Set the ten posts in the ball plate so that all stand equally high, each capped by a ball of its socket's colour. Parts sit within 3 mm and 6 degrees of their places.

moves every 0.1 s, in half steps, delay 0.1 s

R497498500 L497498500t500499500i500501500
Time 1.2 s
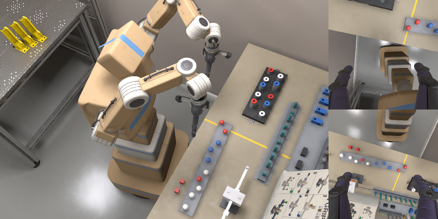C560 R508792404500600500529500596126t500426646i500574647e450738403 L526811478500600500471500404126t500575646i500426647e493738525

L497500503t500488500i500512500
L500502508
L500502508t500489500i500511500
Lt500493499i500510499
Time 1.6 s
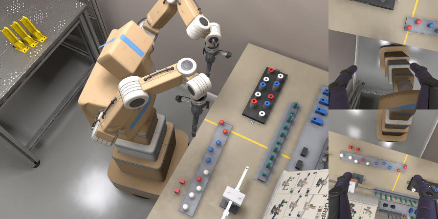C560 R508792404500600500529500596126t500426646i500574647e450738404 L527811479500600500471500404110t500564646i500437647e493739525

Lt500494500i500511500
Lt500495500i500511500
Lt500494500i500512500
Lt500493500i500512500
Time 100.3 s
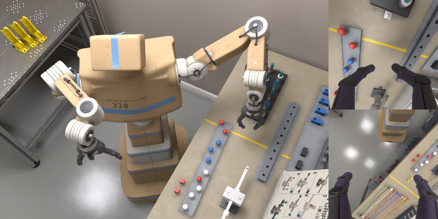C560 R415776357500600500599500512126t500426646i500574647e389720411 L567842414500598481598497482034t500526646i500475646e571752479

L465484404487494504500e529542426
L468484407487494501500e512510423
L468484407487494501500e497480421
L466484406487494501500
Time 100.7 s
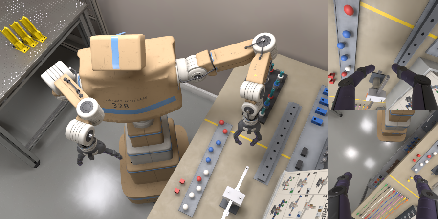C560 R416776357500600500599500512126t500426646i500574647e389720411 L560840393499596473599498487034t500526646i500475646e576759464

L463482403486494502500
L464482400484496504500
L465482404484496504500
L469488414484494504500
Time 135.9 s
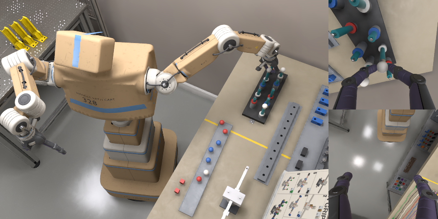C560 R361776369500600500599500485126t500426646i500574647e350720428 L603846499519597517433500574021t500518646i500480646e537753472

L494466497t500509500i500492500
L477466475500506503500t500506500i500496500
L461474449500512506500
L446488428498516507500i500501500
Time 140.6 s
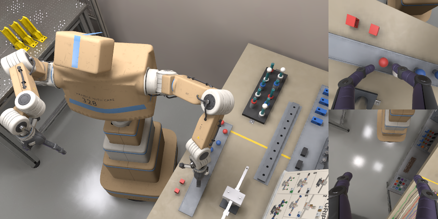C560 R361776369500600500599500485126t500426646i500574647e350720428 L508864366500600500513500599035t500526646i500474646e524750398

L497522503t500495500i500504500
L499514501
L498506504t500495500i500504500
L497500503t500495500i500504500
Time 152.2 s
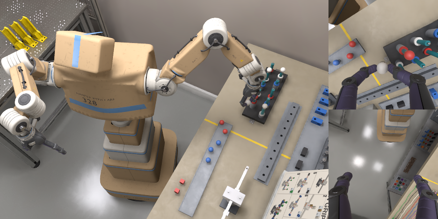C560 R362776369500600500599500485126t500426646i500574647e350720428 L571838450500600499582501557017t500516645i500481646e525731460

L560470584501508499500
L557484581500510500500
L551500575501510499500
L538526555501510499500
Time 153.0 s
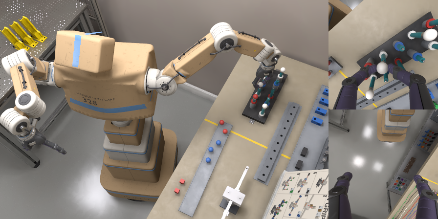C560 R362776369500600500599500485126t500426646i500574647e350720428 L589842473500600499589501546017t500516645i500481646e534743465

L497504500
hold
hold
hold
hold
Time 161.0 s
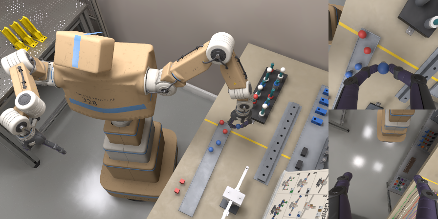C560 R362776369500600500599500485126t500426646i500574647e350720428 L558848423499600499600501505017t500517645i500484646e529732443

L577462573
L578462575
L577462573
L576462572
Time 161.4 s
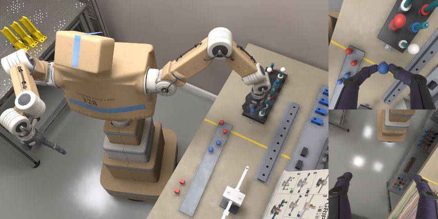C560 R362776369500600500599500485126t500426646i500574647e350720428 L575840438499600499600501505017t500517645i500484646e529732449

L577462573
L573474569
L567490563
L552518550
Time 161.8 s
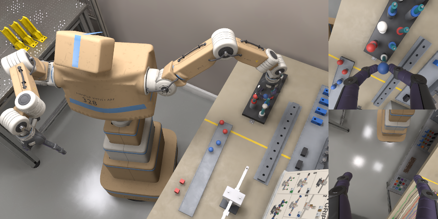C560 R361776369500600500599500485126t500426646i500574647e350720428 L592834453499600499600501505017t500517645i500484646e534737452

L532540531
L515540516
L504524507
L498510504
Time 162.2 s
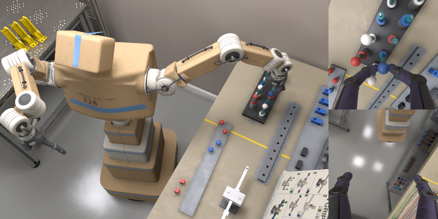C560 R362776369500600500599500485126t500426646i500574647e350720428 L598841459499600499600501505017t500517645i500484646e540747454

L497504503501500499500
hold
hold
hold
L497500500
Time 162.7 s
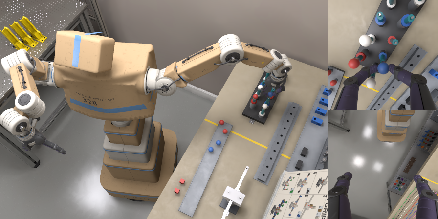C560 R361776369500600500599500485126t500426646i500574647e350720428 L598843459500600500600500505017t500517645i500484646e540748454

L496502498
L494504500
L496506501
L497506503
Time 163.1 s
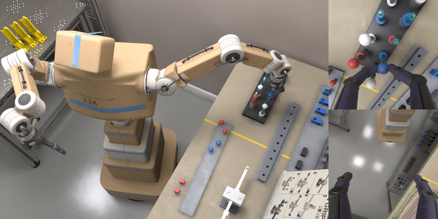C560 R361776369500600500599500485126t500426646i500574647e350720428 L598844459500600500600500505017t500517645i500484646e540748454

L499506501
L499506501
L497506503
L497504503
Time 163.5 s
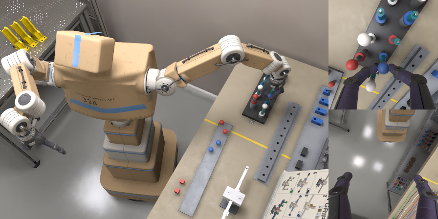C560 R362776369500600500599500485126t500426646i500574647e350720428 L598846458500600500600500505017t500517645i500484646e541750454

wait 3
L499498501t500489496i500516494
Lt500501500i500501500
L497496503t500502500i500498500
L497492503t500504500i500496500
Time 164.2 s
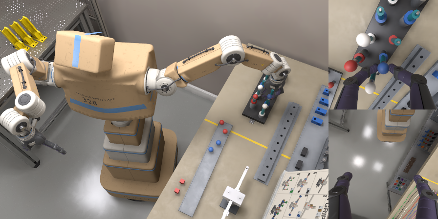C560 R361776369500600500599500485126t500426646i500574647e350720428 L598847458500600500600500505018t500518645i500483646e541750454

L499480501t500506500i500492500
L497466500t500507500i500492500
L486448491t500504500i500495500
L471442478500502500500
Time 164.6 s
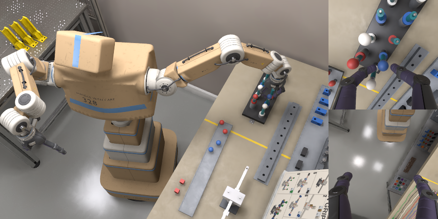C560 R362776369500600500599500485126t500426646i500574647e350720428 L598843458500600500600500505031t500525646i500477647e540748454

L450458459
L433482440
L424500431
L422510428499502501500e472466476
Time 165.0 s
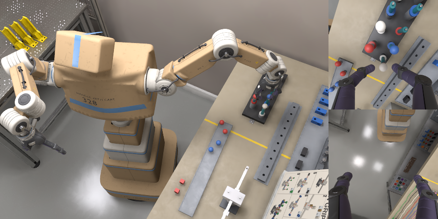C560 R361776369500600500599500485126t500426646i500574647e350720428 L588836449500600501600500504035t500526646i500475647e533737451

L420514430
L417514427
L419512428
L417514427
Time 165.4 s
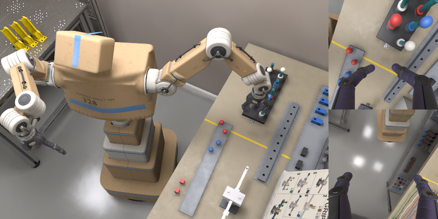C560 R362776369500600500599500485126t500426646i500574647e350720428 L572839434501600501600499503035t500526646i500475647e527730446

L420514427499502501500
L420514427
L419514428e506508483
L417514427e523522495
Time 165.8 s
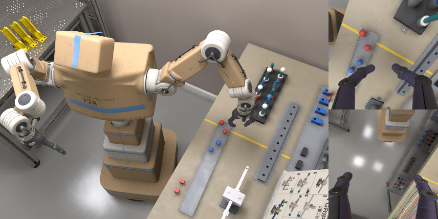C560 R361776369500600500599500485126t500426646i500574647e350720428 L555842417501600500600499502035t500526646i500475647e525727441

L420514430e535536497
L422514428499502501500e542544483
L420514427e532540459
L419512425
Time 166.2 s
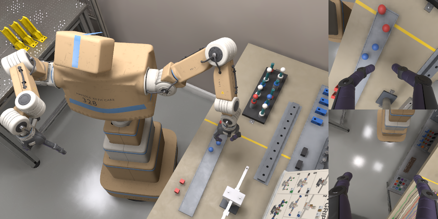C560 R362776369500600500599500485126t500426646i500574647e350720428 L536846399500600500600500501035t500526646i500475647e532736436

L419512428
L420512427499502501500
L419514425
L417514427499502501500e462512404
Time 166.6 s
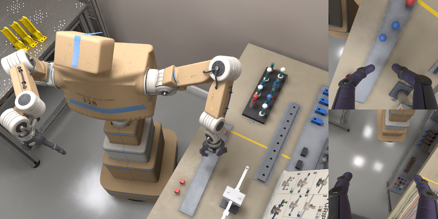C560 R361776369500600500599500486126t500426646i500574647e350720428 L520850383500600501600500501035t500526646i500475647e531740418

L417514427e449510405
L420514430e459524418
L431514438e475538436
L445516450499502501500e476534445
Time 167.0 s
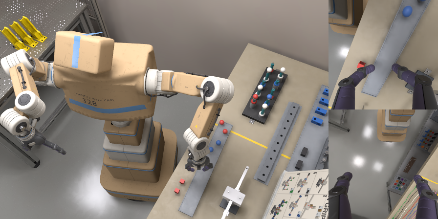C560 R361776369500600500599500485126t500426646i500574647e350720428 L505853369501600501600499500035t500526646i500475647e523743404

L464514471e483524464
L478510485e494520479
L492506497e503516492
L499502501e506512497
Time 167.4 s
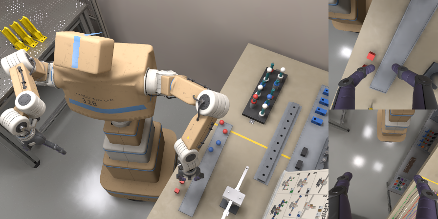C560 R362776369500600500599500486126t500426646i500574647e350720429 L496857361500600501600500500035t500526646i500475647e519749395

Le504508499
hold
hold
B499500501
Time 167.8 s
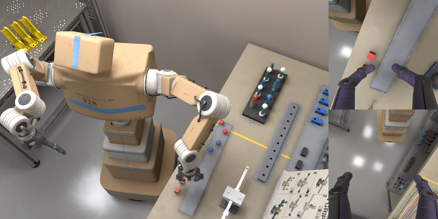C560 R362776369500600500599500485126t500426646i500574647e350720429 L496858361500600501600500499035t500526646i500475647e520750395

B492503506
B478509515
L501496507497500500500 B464515524
L505496511 B456519531
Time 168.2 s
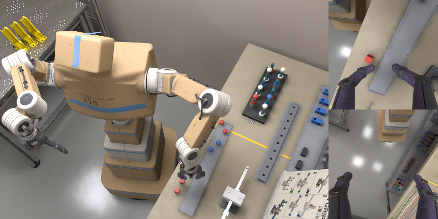C560 R365776370500600501599500488126t500426646i500574647e353720432 L500858366500600501600500501035t500526646i500475647e524750402

B453520533
B455518531
B465514525
B478509516
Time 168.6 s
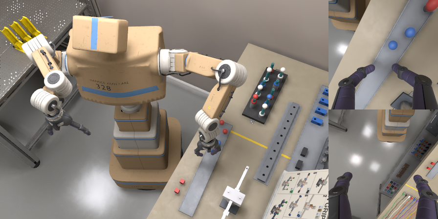C560 R385775387500600500600500497126t500426646i500574647e366720444 L520858395500600499599500511035t500526646i500475647e539750430

hold
hold
hold
hold
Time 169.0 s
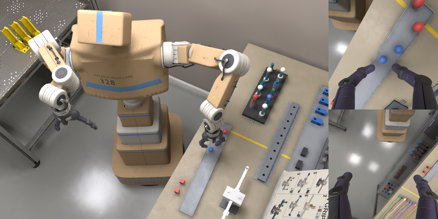C560 R389776390500600500600500499126t500426646i500574647e370720448 L524858402500600500599500513035t500526646i500475647e543750439

hold
hold
hold
hold
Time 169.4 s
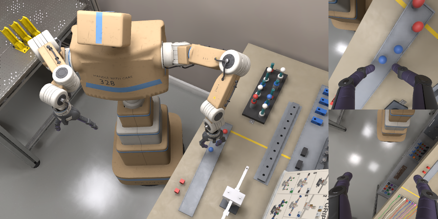C560 R390776391500600500600500500126t500426646i500574647e370720448 L524858402500600500599500513035t500526646i500475647e543750439

hold
hold
L500508503
L499522501
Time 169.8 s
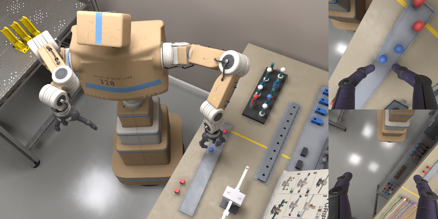C560 R389776391500600500600500499126t500426646i500574647e370720448 L524858402500600500599500513035t500526646i500475647e543751439

L499538501
L499546501
L499538501
L497522503t500496500i500505500
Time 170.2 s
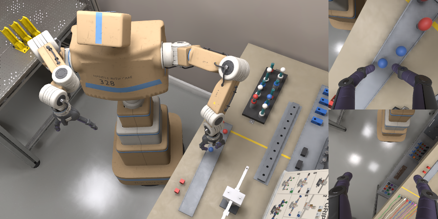C560 R389776391500600500600500499126t500426646i500574647e370720448 L524866402500600500599500513035t500526646i500475647e543755435

L497510503
L497504503i500505500
Lt500496501i500505500
Li500505500
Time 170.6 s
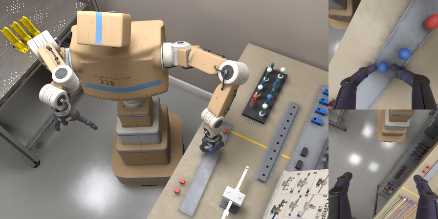C560 R389776391500600500600500499126t500426646i500574647e370720448 L524870402500600500599500513027t500522645i500479647e542757434

Lt500496500i500505500
L500494503t500494500i500505500
L500482503t500495498i500506498
L501466507t500487495i500518492
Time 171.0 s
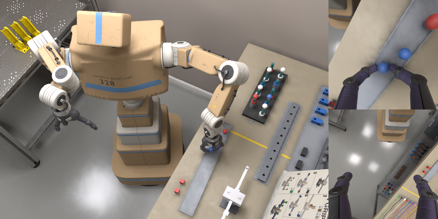C560 R389776391500600500600500499126t500426646i500574647e370720448 L524869402500600500599500513020t500519646i500482647e543757434

L516446523t500481491i500530485
L534434542t500479490i500531483
L552440561t500479490i500531484
L564454577
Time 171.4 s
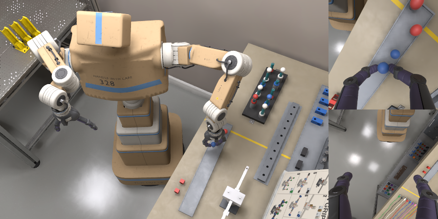C560 R389776391500600500600500499126t500426646i500574647e370720448 L529858408500600499599500513017t500517645i500484646e550751448

L570464583
L571466584
L568466584e519496602
L567466586
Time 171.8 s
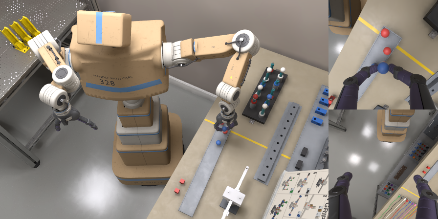C560 R389776391500600500600500499126t500426646i500574647e370720448 L544851424499600499599501513016t500517645i500484646e559752473

L569464586
L569466586
L571466587
L571466587
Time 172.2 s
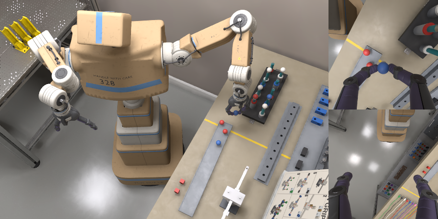C560 R389776391500600500600500499126t500426646i500574647e370720448 L557845440499600499599501513016t500517645i500484646e556746488

L570466583
L568466581
L567466583
L568466584
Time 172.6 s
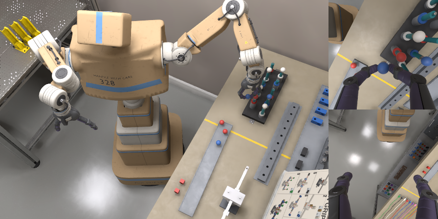C560 R389776391500600500600500499126t500426646i500574647e370720448 L572839458499600499599501513016t500517645i500484646e549740501

L568466581
L568468581
L563486576
L556506568
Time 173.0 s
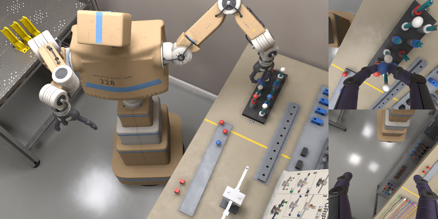C560 R389776391500600500600500499126t500426646i500574647e370720448 L587832475499600499599501513016t500517645i500484646e545738505

L540534548
L522550529
L508544514
L500526506
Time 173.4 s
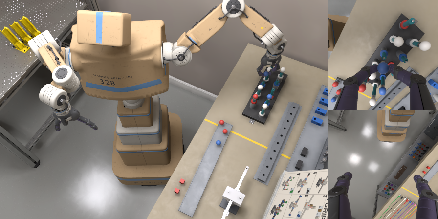C560 R389776391500600500600500499126t500426646i500574647e370721448 L596839486499600499599501513016t500517645i500484646e549743505

L496512501
L497504500
hold
hold
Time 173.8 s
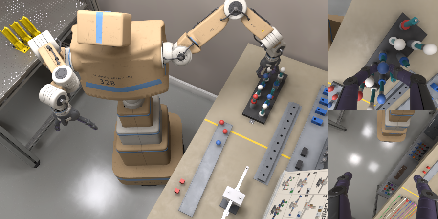C560 R389776391500600500600500499126t500426646i500574647e370720448 L597843486500600500599500513016t500517645i500484646e550745506

hold
L497498500
L496502498
L496506498
L497508500
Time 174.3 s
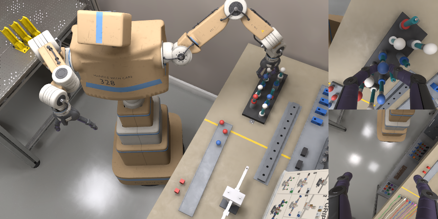C560 R389776391500600500600500499126t500426646i500574647e370720448 L597843486500600500599500513016t500517645i500484646e550745506

L497508503
L497506503
L497506503
L497508503
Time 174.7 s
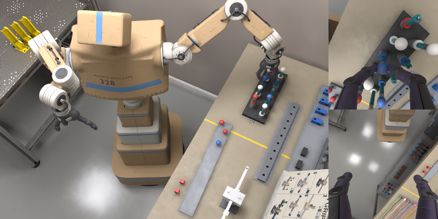C560 R389776391500600500600500499126t500426646i500574647e370720448 L596846485500600500599500513016t500517645i500484646e551746506

L499504501
L499500501
hold
hold
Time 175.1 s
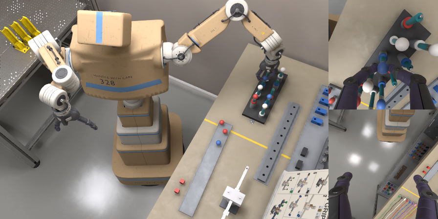C560 R389776391500600500600500499126t500426646i500574647e370720448 L597847485500600500599500513016t500517645i500484646e551747506

Lt500485494i500524489
Lt500495498i500509497
Lt500501500i500499500
L499494501t500503500i500497500
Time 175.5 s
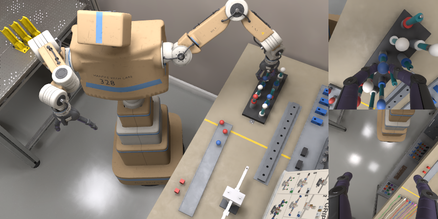C560 R389776391500600500600500499126t500426646i500574647e370720448 L596847485500600500599500513018t500518646i500483646e551747506

L499480501t500505500i500495500
L496462501t500508500i500492500
L490438495t500506500
L482422484t500503500i500496500
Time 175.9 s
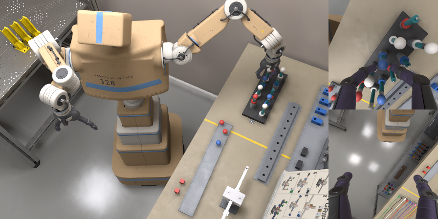C560 R389776391500600500600500499126t500426646i500574647e370721448 L596842485500600500599500513031t500525646i500477646e550745506

L466436466
L452466449
L441496432
L433516423
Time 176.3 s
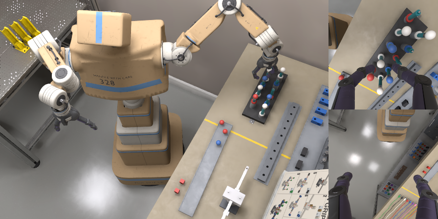C560 R389776391500600500600500499126t500426646i500574647e370720448 L589831476501600500599499513035t500526646i500474646e545738505

L430526420
L428528417
L429528421
L429528421
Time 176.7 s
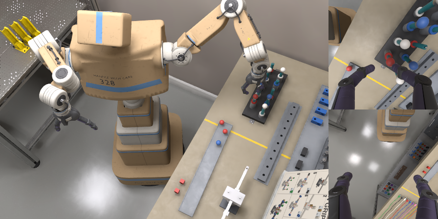C560 R389776391500600500600500499126t500426646i500574647e370720448 L574838458501600500599499513035t500526646i500474646e548739501

L429528421
L429528421
L428530417
L428530417
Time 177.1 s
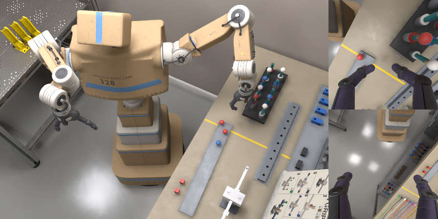C560 R389776391500600500600500499126t500426646i500574647e370720448 L558845439500600500599500513035t500526646i500474646e556747486

L429528419e520546404
L432526421e503532398
L430528420e488514393
L433532426
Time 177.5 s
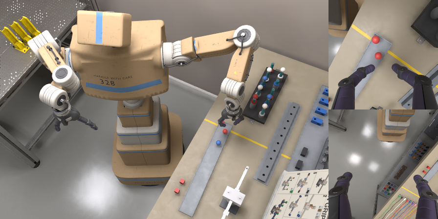C560 R389776391500600500600500499126t500426646i500574647e370720448 L545851423501600501599499514035t500526646i500474646e559753470

L441540437499502501500
L458542455
L475532474
L489520488
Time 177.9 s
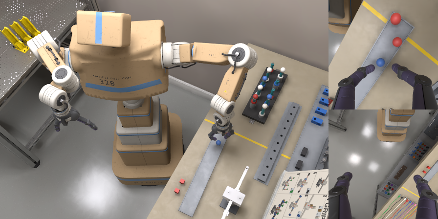C560 R389776390500600500600500499126t500426646i500574647e369720448 L535860411500600502599499513035t500526646i500474646e553754450

L496510498
L499504501
hold
hold
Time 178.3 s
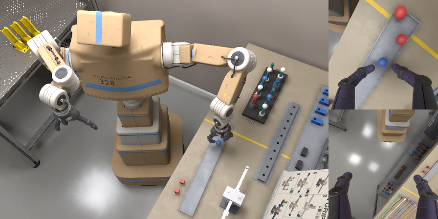C560 R389776391500600500600500499126t500426646i500574647e370720448 L534863410500600501599500513035t500526646i500474646e552756447

hold
hold
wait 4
L497508503
L497522503
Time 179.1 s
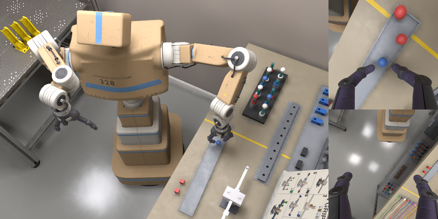C560 R389776391500600500600500499126t500426646i500574647e370720448 L534863410500600500599500513035t500526646i500474646e552756447

L499524501
L500520503t500496500i500505500
L497512503
L497506503t500496500
